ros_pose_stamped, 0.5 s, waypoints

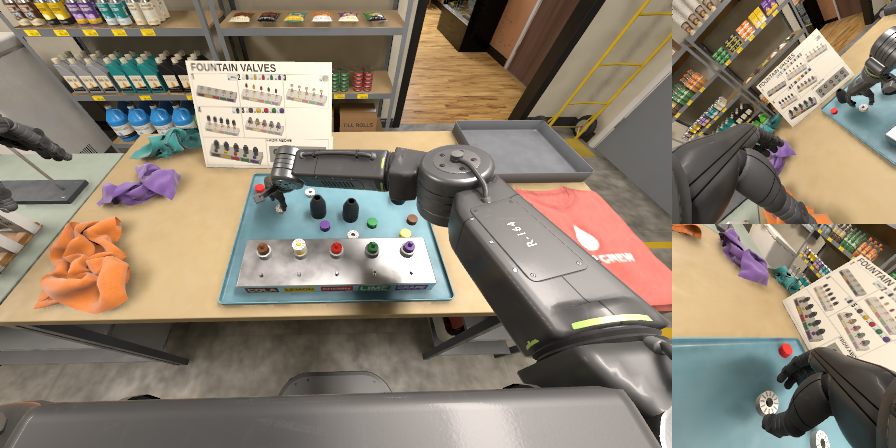R 573 146 41, -1 0 -100, 83 56 -1, 39, tips 13 13 105, 20 65 105, 5 65 105, -8 34 55, -18 33 50. L 382 402 307, 0 0 -100, -100 0 0, 81, tips 13 10 103, 18 -89 104, 3 -89 105, -11 -90 102, -24 -88 86. Base. Head -1 53. Camera 127 1 528, 60 -2 -80, -2 -100 0
right_pose: {position: {x: 0.5730, y: 0.1464, z: 0.0410}, orientation: {x: -0.468, y: -0.884, z: 0.002, w: 0.002}}
right_gripper: {position: 0.0394}
right_thumb: {thumb_x: 0.0127, thumb_y: 0.0125, thumb_z: 0.1049}
right_index: {index_x: 0.0198, index_y: 0.0645, index_z: 0.1054}
right_middle: {middle_x: 0.0054, middle_y: 0.0645, middle_z: 0.1052}
right_ring: {ring_x: -0.0081, ring_y: 0.0339, ring_z: 0.0550}
right_little: {little_x: -0.0178, little_y: 0.0326, little_z: 0.0500}
left_pose: {position: {x: 0.3820, y: 0.4023, z: 0.3073}, orientation: {x: 0.707, y: -0.707, z: 0.001, w: 0.002}}
left_gripper: {position: 0.0806}
left_thumb: {thumb_x: 0.0126, thumb_y: 0.0103, thumb_z: 0.1033}
left_index: {index_x: 0.0178, index_y: -0.0890, index_z: 0.1043}
left_middle: {middle_x: 0.0034, middle_y: -0.0895, middle_z: 0.1053}
left_ring: {ring_x: -0.0106, ring_y: -0.0901, ring_z: 0.1021}
left_little: {little_x: -0.0237, little_y: -0.0879, little_z: 0.0858}
base: {forward: 0.0000, left: 0.0000, turn_left: 0.000}
head: {pan: -0.024, tilt: 0.924}

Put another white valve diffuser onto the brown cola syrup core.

right_pose: {position: {x: 0.5721, y: 0.1456, z: 0.0163}, orientation: {x: -0.468, y: -0.884, z: 0.001, w: 0.001}}
right_gripper: {position: 0.0345}
right_thumb: {thumb_x: 0.0128, thumb_y: 0.0165, thumb_z: 0.1049}
right_index: {index_x: 0.0198, index_y: 0.0621, index_z: 0.1054}
right_middle: {middle_x: 0.0054, middle_y: 0.0621, middle_z: 0.1052}
right_ring: {ring_x: -0.0081, ring_y: 0.0338, ring_z: 0.0547}
right_little: {little_x: -0.0176, little_y: 0.0327, little_z: 0.0501}
left_pose: {position: {x: 0.3819, y: 0.4023, z: 0.3073}, orientation: {x: 0.707, y: -0.707, z: 0.001, w: 0.002}}
base: {forward: 0.0000, left: 0.0001, turn_left: 0.000}
